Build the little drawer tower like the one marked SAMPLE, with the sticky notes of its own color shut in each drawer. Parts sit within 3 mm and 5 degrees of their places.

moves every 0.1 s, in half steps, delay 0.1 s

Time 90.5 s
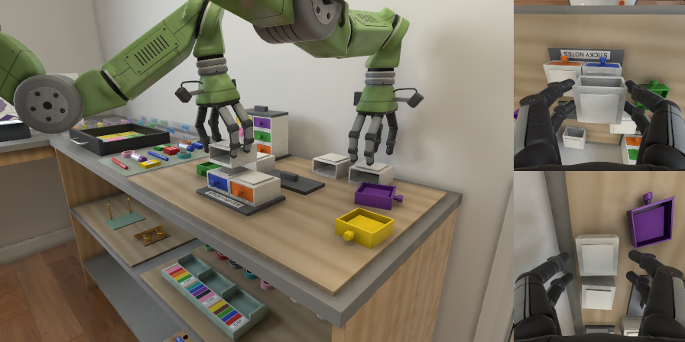C519 R568549422500600500431500428085t518449647i518551647m482551647r482449647e515481365 L486542412512599501431507572072t518544646i518456647m482457647r482544647e413514388

L498498499
hold
hold
L495504494502502501500
L490508491
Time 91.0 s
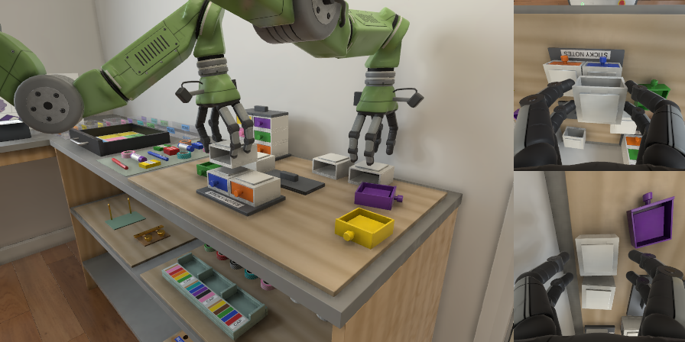C519 R568549422500600500431500428085t518449647i518551647m482551647r482449647e515481365 L486542412512599501431507572072t518544646i518456647m482457647r482544647e413514388

L488510490500502500500
L490510493500502500500e489502497
L493508496e492500498
L497508497e496500499
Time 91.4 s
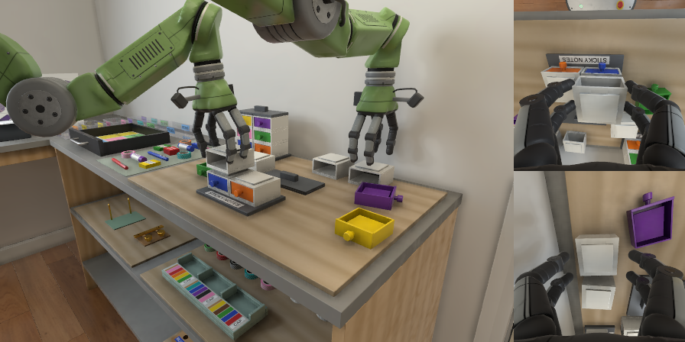C519 R568549422500600500431500428085t518449647i518551647m482551647r482449647e515481365 L484544410511599501433507574072t518544646i518456647m482457647r482544647e411515387

L498508499e498500499
L498508499t500495500i500508500m500508500r500491500e498500499
L499506498t500498500i500503500m500503500r500497500e500502500
L498504499t500501500i500499500m500499500r500501500e500502500
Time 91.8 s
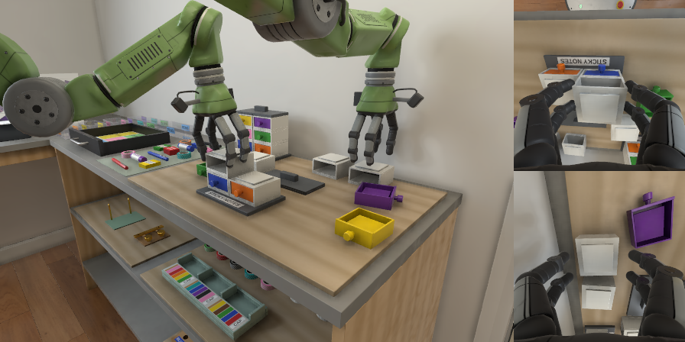C519 R568549422500600500431500428085t518449647i518551647m482551647r482449647e515481365 L484546410511599501433506573073t518544647i518456647m482456647r482545647e410515387

Lt500501500i500499500m500499500r500501500e502500501
Lt500502500i500498500m500498500r500502500
Lt500503500i500498500m500498500r500503500
Lt500505500i500496500m500495500r500505500
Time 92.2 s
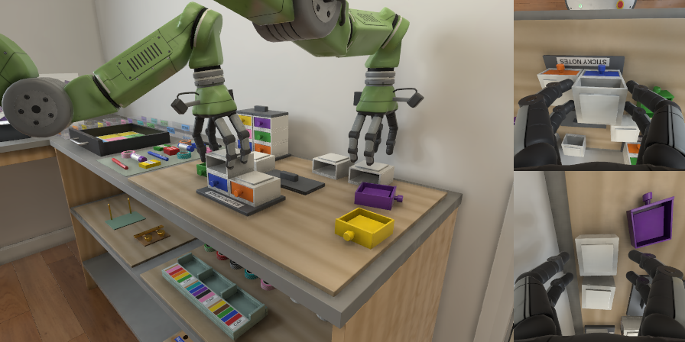C519 R568549422500600500431500428085t518449647i518551647m482551647r482449647e515481365 L484547410511599501432506573076t518546647i518454647m482455647r482547647e410515387

Lt500503500i500496500r500503500
Lt500502500
R499500498 L499496498
R499506498 L499484498
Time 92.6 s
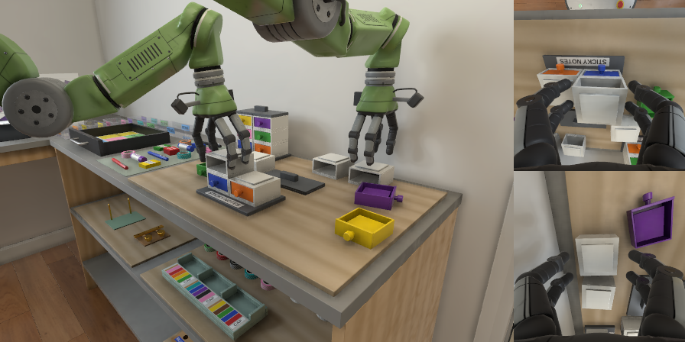C519 R568549422500600500431500428085t518449647i518551647m482551647r482449647e515481365 L484547410511599501432506573083t518550647i518450647m482450647r482550647e410515387

R500514500 L498470499
R502524501 L498456508502496499500
R500530500t500506500i500496500m500496500r500503500 L497450516502490499500t500495500i500503500m500503500r500497500
R498524499t500507500i500495500m500495500r500505500 L498462529502482499500i500505500m500505500r500495500
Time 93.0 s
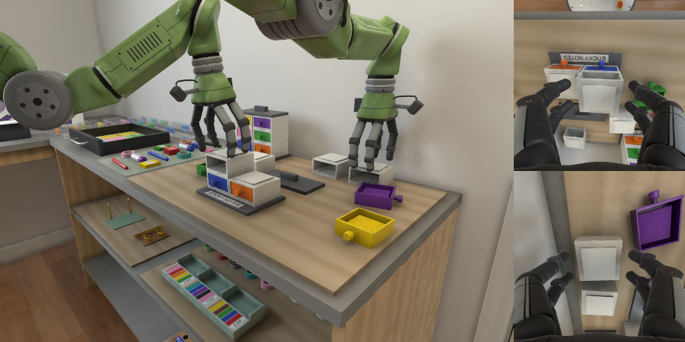C519 R568554422500600500431500428085t518449647i518551647m482551647r482449647e516480366 L483539411512599503431506572084t518550647i518450647m482450647r482550647e411512387

R498514499i500495500m500495500r500505500 L497478539502474499500t500495500
Rt500502500i500495500m500495500r500505500 L496486547504468499500t500498500i500504500m500504500r500496500
Ri500495500m500495500r500505500 L497488551507466498500t500496500i500506500m500506500r500494500
L498488554507464498500t500503500i500501500m500501500r500499500
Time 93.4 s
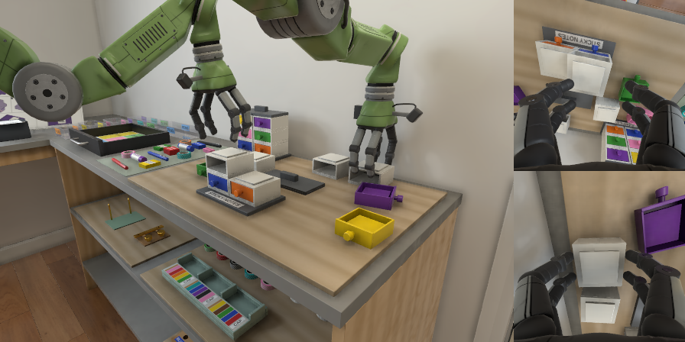C519 R568557423500600500431500428073t518455647i518544646m482544647r482455647e517480367 L483534422512599508416505554072t518544647i518456647m482456647r482544647e414509390

R497498497t500503500i500498500 L496488553506464500500t500498500i500506500m500506500r500494500
Rt500502500i500495500m500495500r500505500 L496490553506464500500t500501500i500498500m500498500r500502500
R497496497t500503500i500492500m500492500r500508500 L497492551506464500500
R496484499 L497494551506464500500
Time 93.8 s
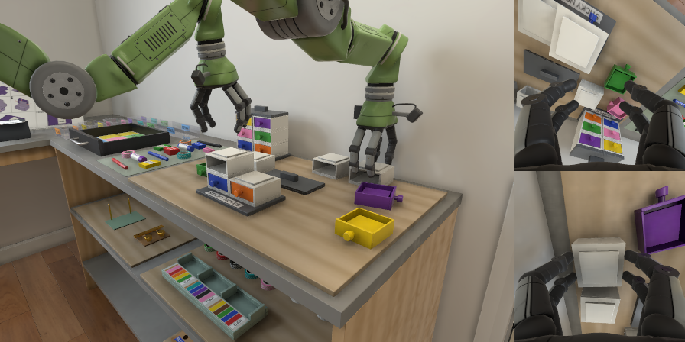C519 R568557423500600500431500428071t518456647i518543647m482543647r482456647e517480366 L483533433509599514405504532070t518544647i518458647m482458647r482542647e417509393

R492468498t500503500 L497496551506466500500
R478448491i500494500m500494500 L496496553506466500500
R458438481 L496498553506464500500
R435440472 L497498551506464500500
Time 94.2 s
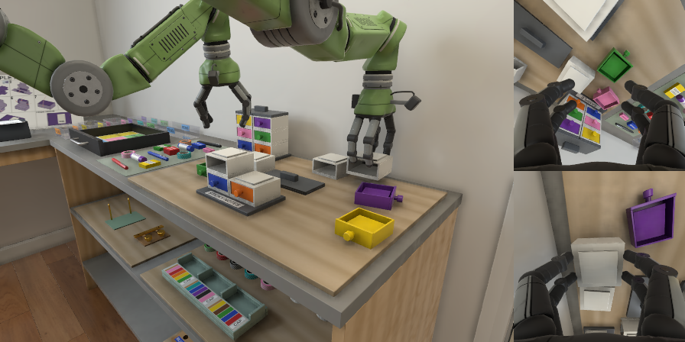C519 R564547421501600501431501428071t518455647i518542647m482542647r482456647e512485363 L482532447503598521400503502072t518544647i518456647m482456647r482544647e423508398

R419450465499502502500 L497498551506466502500
R409470462 L497500551508466502500
R403486462498502501500 L496502553508464502500
R401492462 L498502554506464502500
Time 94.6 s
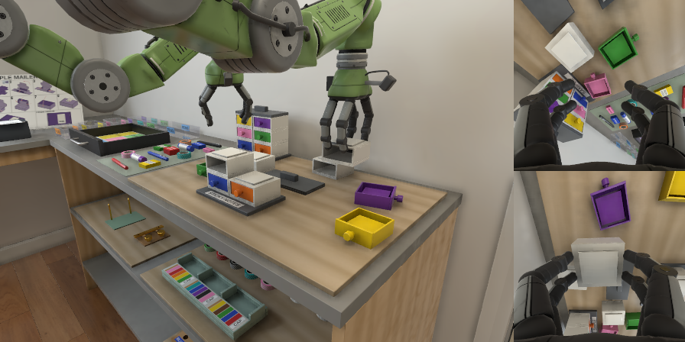C519 R548540414501600501430501429071t518456647i518542647m482542647r482456647e502491355 L482533457496597524402502479072t518544647i518456647m482456647r482544647e427508403

R403492462 L499504552505466504500
R403494460499502502500 L496508547505470504500
R401494460 L497514539504474501500
R401496460497502503500 L498534527504480501500
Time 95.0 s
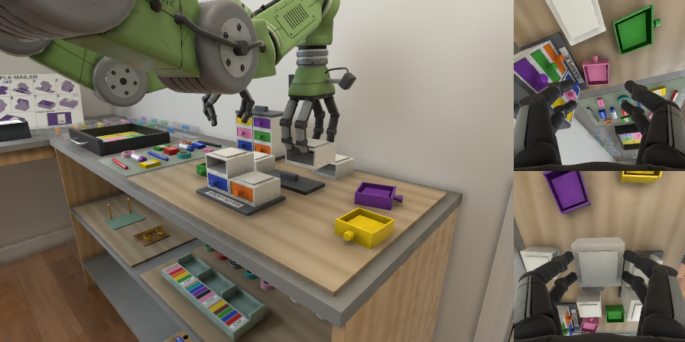C519 R527539406502600501429502430071t518456647i518542647m482542647r482456647e487496344 L481535469487596525411500455072t518544647i518456647m482456647r482544647e433506409

R403500462497502503500 L499554516502488501500
R416504466 L500566506
R431508473499502502500 L498566499
R451508481 L499550498
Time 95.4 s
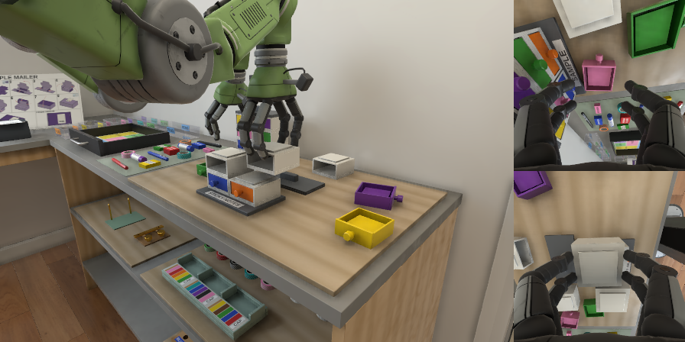C519 R506539398501600501428501431071t518456647i518542647m482542647r482456647e475498330 L481549472484596524415499448073t518544647i518456647m482456647r482544647e433511411

R471506487 L499530498
R485502493 L501512498
Le493484496
L499498498
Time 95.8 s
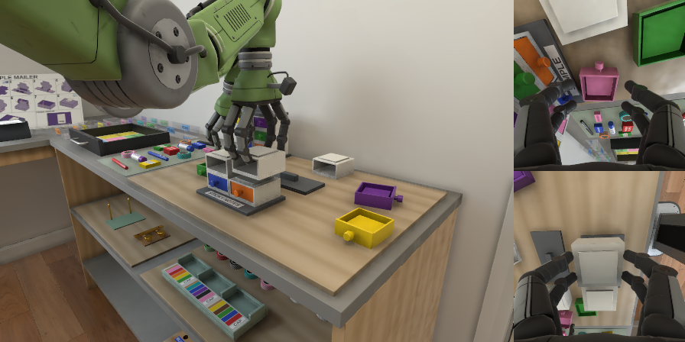C519 R502540396501600500428501431071t518456647i518542647m482542647r482456647e473498328 L482553472485596525414500448073t518544647i518456647m482456647r482544647e432512410

hold
Le495482494
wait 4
R501500498
hold
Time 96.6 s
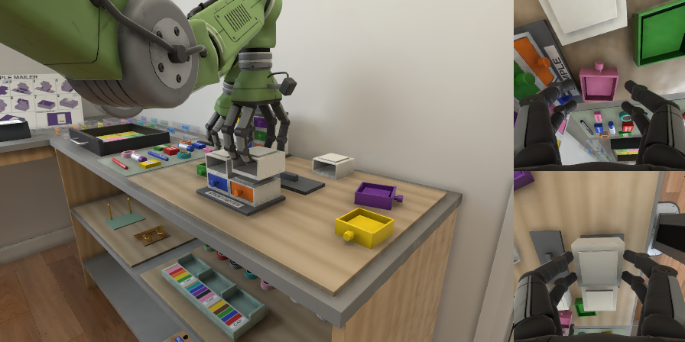C519 R502540396500600500428500431071t518456647i518542647m482542647r482456647e473498328 L482553472485596525414500449073t518544647i518456647m482456647r482544647e432512410

hold
hold
R495502503500502500500
R489508507
R489510507500502500500
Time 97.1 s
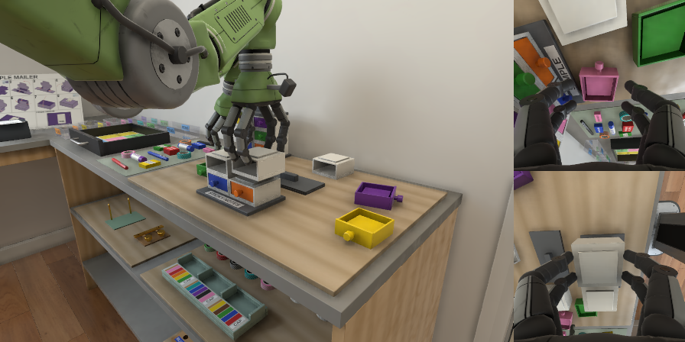C519 R502541397500600500427500431071t518456647i518542647m482542647r482456647e473499328 L481553472485596525414500449073t518544647i518456647m482456647r482544647e432512410

R492508506
R494506505
R496506501
R499508498
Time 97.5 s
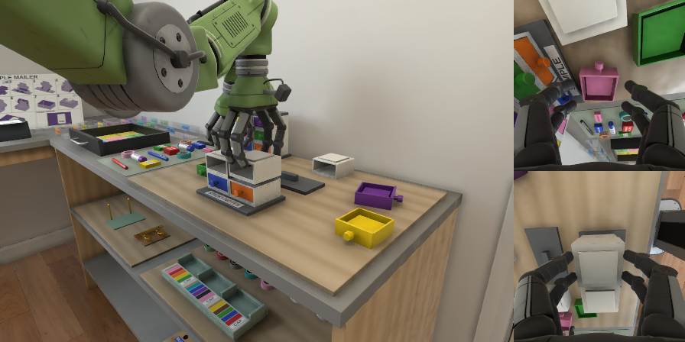C519 R500543399500600500427500432071t518456647i518542647m482542647r482456647e473499329 L481553472485596525414500449073t518544647i518456647m482456647r482544647e432512410

R499508498t500502500i500496500m500496500r500506500
R499506498t500501500i500499500m500499500r500502500
R499504498t500499500i500501500m500501500r500499500
Rt500499500i500501500m500501500r500499500
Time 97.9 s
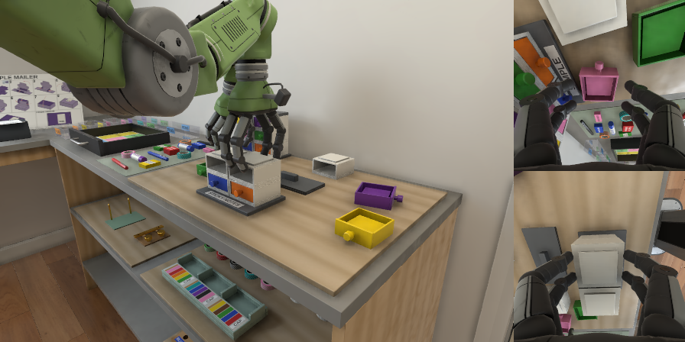C519 R500544398500600500427500432071t518455647i518543647m482543647r482456647e473500329 L481553472485596525414500449073t518544647i518456647m482456647r482544647e432512410

Rt500498500i500502500m500502500r500498500
Rt500497500i500503500m500503500r500498500
Rt500496500i500504500m500504500r500496500
Rt500498500i500504500m500504500r500497500
R500496500i500503500r500498500
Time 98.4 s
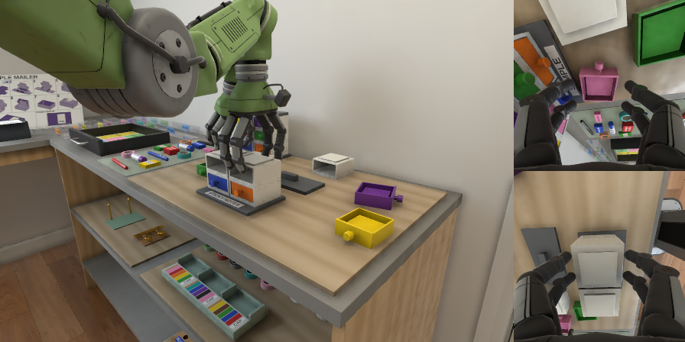C519 R500545398500600500427500432079t518451647i518546647m482546647r482452647e473500328 L481553472485596525414500449073t518544647i518456647m482456647r482544647e432512410

R500484500 L500504500501500496500
R503472497 L500512500504500495500
R519466491501498502500 L499528498
R540464485503494503500t500504500i500497500m500497500r500503500 L499538498501500498500t500497500i500503500m500503500r500497500
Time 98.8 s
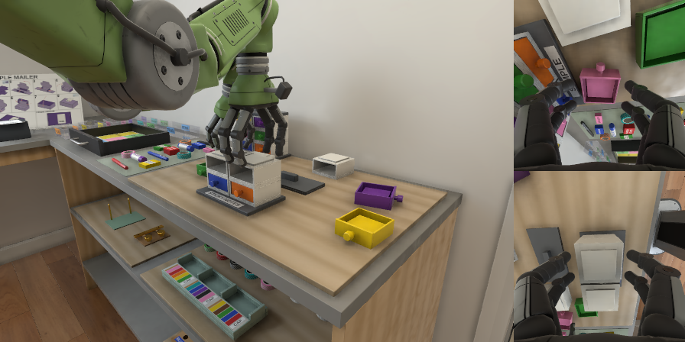C519 R502540398500600500427500432081t518451647i518548647m482548647r482451647e474498329 L482556472487596526414503448073t518544647i518456647m482456647r482544647e431513409

R565474480505490504500 L499534498t500495500i500505500m500505500r500495500
R585486474505488506500t500507500i500492500m500492500r500509500e527488506 L501522498t500495500
R595494470505488506500t500502500i500498500m500497500r500503500e535486508 L501512498t500495500i500505500m500505500r500495500
R597496469507488506500t500502500i500495500m500495500r500505500 Lt500497500i500504500m500504500r500496500
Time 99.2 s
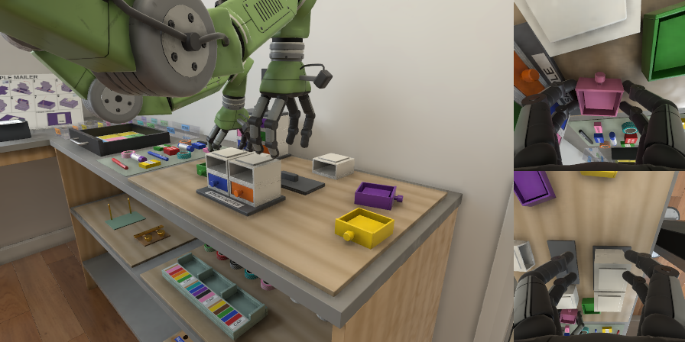C519 R517536394496600503432500426071t518456647i518543647m482544647r482456647e477496330 L482562472487596526414503448065t518540647i518460647m482460647r482540647e430514408

R595502468507486506500t500499500i500501500m500501500r500499500 Lt500494499i500509499m500509499r500491499
R597506471505486504500
R597510471505486504500
R595510470505488504500 L498496499
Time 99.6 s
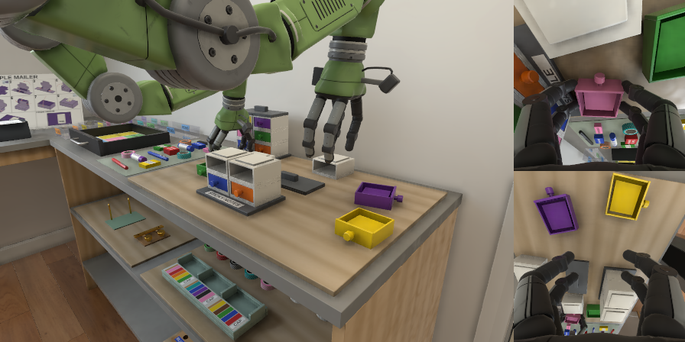C519 R538537387490599507440500420071t518456647i518543647m482543647r482457647e488494332 L482562472488596526414503448062t518539646i518461647m482461647r482539647e430514408

R595512470505488506500 L498484499
R592514471505488506500 L498466499
R581514474503488503500 L499448498
R565514480504490501500 L498434499
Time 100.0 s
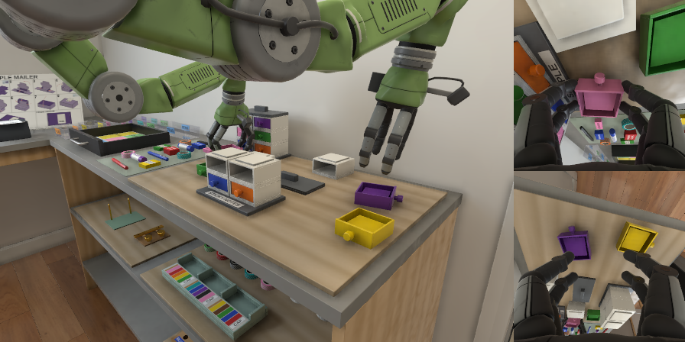C519 R559540381483598509448499415071t518456647i518543647m482543647r482457647e503493335 L482557472488596526414503449062t518539646i518461646m482461647r482539647e430513408

R542510486502494501500 L498428499
R523506492 L496426499
R507502496501498498500 L496426499
L497430497500502500500
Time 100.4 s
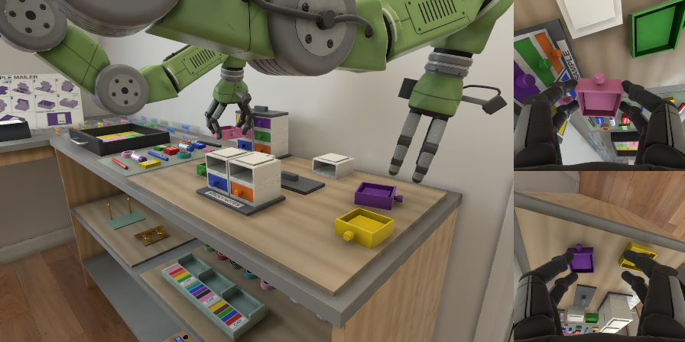C519 R568542379482598510452500412071t518456647i518543647m482543647r482457647e511491336 L482542472488596526414503449062t518539646i518461646m482461647r482539647e432510410

L496442486500508500500
L492458470499514502500
L488478450499522502500
L486492437500530500500
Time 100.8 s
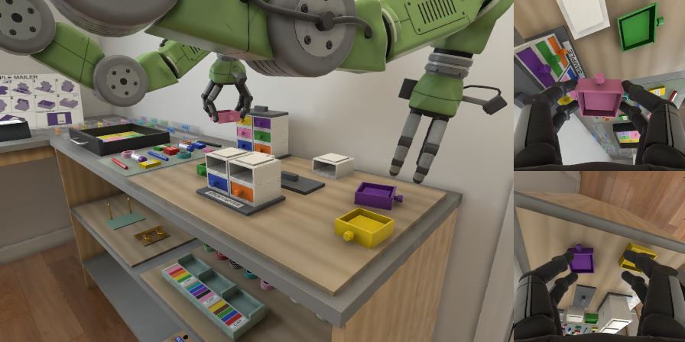C519 R568542379482598510452500412071t518456647i518543647m482543647r482457647e511492336 L481531467490596527410503456062t518539646i518461646m482461647r482539647e433506410

L483500430500534500500
L482502428499536502500
L482504428499536502500
L482504428498536499500
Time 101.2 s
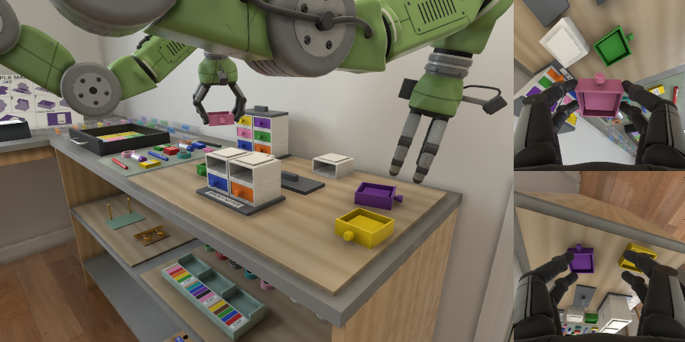C519 R568542379482598510452500412071t518456647i518543647m482543647r482457647e511492336 L478531452497596529402503481062t518539646i518461646m482461647r482539647e424509400

L482504428498536499500
L483504426499536502500
L485502426499536502500
L484502428500536500500
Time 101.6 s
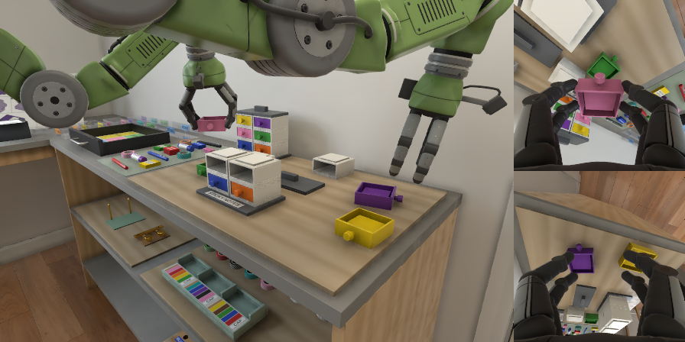C519 R568542379482598510452500412071t518456647i518543647m482543647r482457647e511492336 L475531436505596529400503508062t518539646i518461646m482461647r482539647e414512391

L482504428498536499500
L482504428498536501500
L482504428499536502500
L484504428500536500500
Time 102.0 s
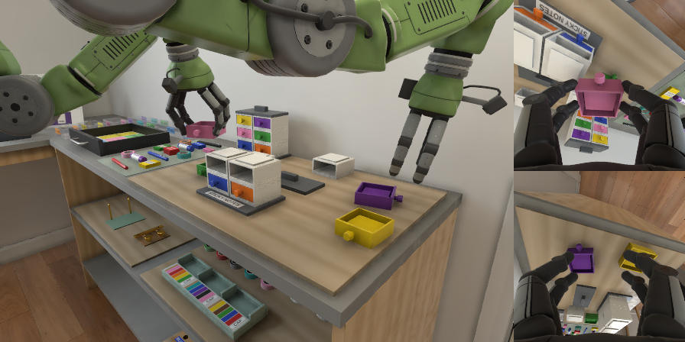C519 R568542379482598510452500412071t518456647i518543647m482543647r482457647e511492336 L471532420513596526406503535062t518539646i518461646m482461647r482539647e403514385

L485504426498536499500
L483502430498536501500
L484504437498532501500
L485510445498528499500
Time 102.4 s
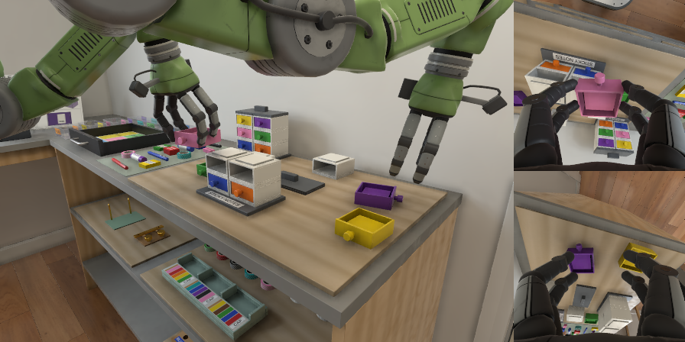C519 R568542379482598510452500412071t518456647i518543647m482543647r482457647e511492336 L469533405519596522419503559062t518539646i518461646m482461647r482539647e394515382

L490528457500522500500
L493544469500516500500
L495552475498512499500
L497550482498510499500
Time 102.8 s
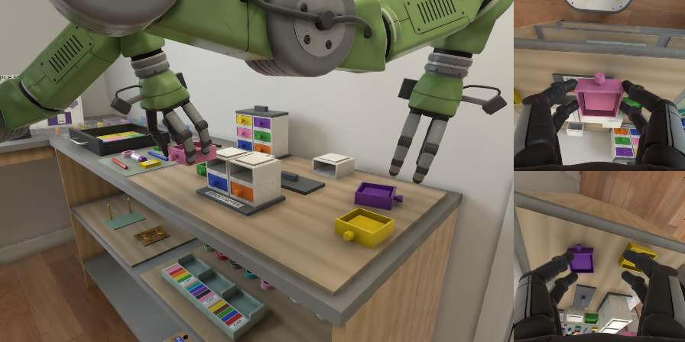C519 R568542379482598510452500412071t518456647i518543647m482543647r482457647e512492336 L467540396522596519429503571062t518539646i518461646m482461647r482539647e387519383

L504536495
R498498499 L509518505500502500500
L505508506
hold
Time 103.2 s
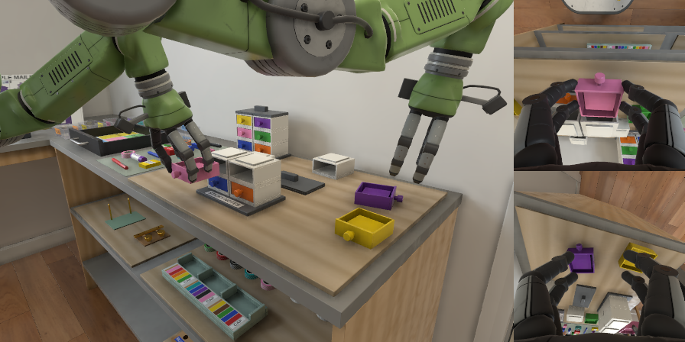C519 R568542379482598510452500412071t518456647i518543647m482543647r482457647e512492336 L468547395523596517432503573062t518539646i518461646m482461647r482539647e385521383

Le488466498
L498498499
hold
hold
L498498499
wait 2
L502500507
